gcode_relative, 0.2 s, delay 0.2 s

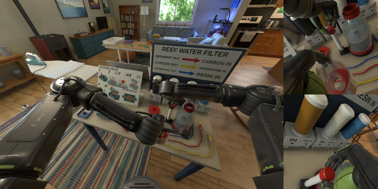R 497 -203 176, 3 -1 -100, 53 -85 3, 25, tips 17 28 124, 24 67 125, 6 67 125, -10 43 56, -22 42 51. L 327 -101 178, -3 -16 -99, -97 24 -1, 84, tips 15 1 124, 24 -98 125, 6 -98 125, -10 -43 56, -22 -42 51. Base. Head 0 42. Camera 98 -12 628, 75 0 -67, 0 -100 -1

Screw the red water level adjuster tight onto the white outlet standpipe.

T1 G91 G1 X-0.3 Y0.9 Z0.3 A0.0 B0.0 C-11.3 S10.0
T1 M100 (thumb) -1.4 -1.2 0.7
T2 G91 G1 X0.0 Y0.0 Z0.0 A0.0 B0.0 C0.0 S69.0
